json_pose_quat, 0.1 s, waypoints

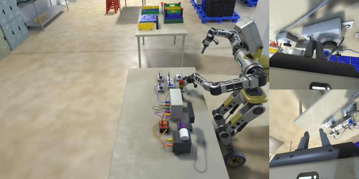R 319 -375 266, 32 4 -95, 35 92 16, 34. L 546 -127 46, 53 -44 -72, 64 77 0, 12. Base. Camera 785 1474 1208, 10 -79 -60, -99 -8 -7
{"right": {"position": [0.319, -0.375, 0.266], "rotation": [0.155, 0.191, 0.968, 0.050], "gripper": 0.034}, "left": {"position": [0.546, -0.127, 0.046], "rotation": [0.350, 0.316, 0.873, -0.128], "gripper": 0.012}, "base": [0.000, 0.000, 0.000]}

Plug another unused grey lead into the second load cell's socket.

{"right": {"position": [0.371, -0.271, 0.206], "rotation": [0.055, 0.406, 0.896, 0.171]}, "left": {"position": [0.546, -0.128, 0.046], "rotation": [0.348, 0.315, 0.874, -0.127], "gripper": 0.023}}
